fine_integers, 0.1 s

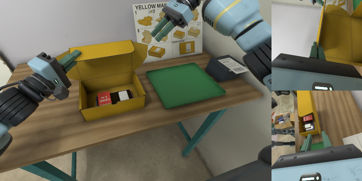R 650 -238 1051, -1 71 -71, 100 0 -1, 33. L 612 48 1039, 70 -71 13, 18 -1 -98, 2. Base. Head -17 46. Camera 209 -23 1255, 67 -20 -72, -29 -96 0
64958,-23817,105084,-17628,-17500,-7204,3341,61210,4845,103852,-5535,16339,-17714,234,0,0,0,-2952,8024

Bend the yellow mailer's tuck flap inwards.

64975,-23838,105065,-17630,-17497,-7203,3341,61101,4874,104762,-7966,17983,-17570,309,-4,5,0,-2940,8026
